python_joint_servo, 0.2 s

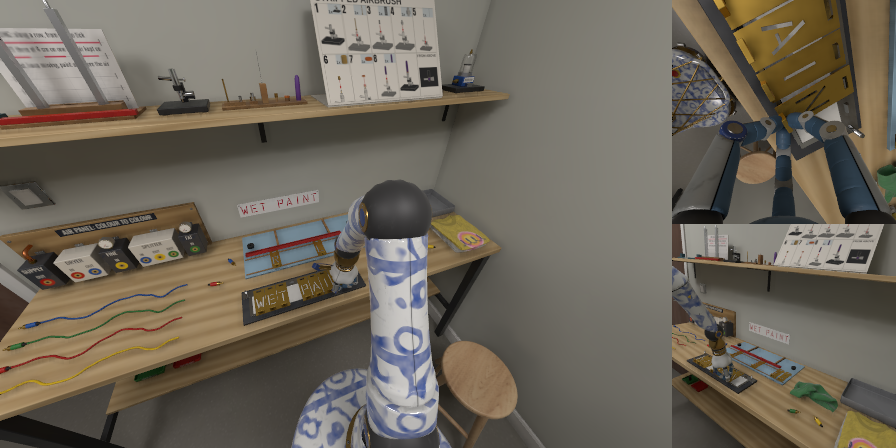R joints 15 25 6 122 -5 21 48, 490 -76 892, 21 -3 -98, 57 -81 14, 5, tips 0 -9 145, 11 6 147, -9 4 145. Torso joints 541. Base. Camera 21 121 1577, 73 -27 -62, -35 -94 0
arm.servo_j([0.266, 0.442, 0.098, 2.128, -0.082, 0.359, 0.842])
arm.gripper.move(0.005)
arm.move_thumb(0.000, -0.009, 0.145)
arm.move_index(0.011, 0.006, 0.147)
arm.move_middle(-0.009, 0.004, 0.145)
torso.move(0.541)
base.move(0.000, 0.000, 0.000)

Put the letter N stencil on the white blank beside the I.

arm.servo_j([0.261, 0.455, 0.094, 2.130, -0.084, 0.343, 0.846])
arm.gripper.move(0.000)
arm.move_thumb(0.000, -0.005, 0.143)
arm.move_index(-0.002, -0.001, 0.140)
arm.move_middle(0.000, 0.004, 0.141)
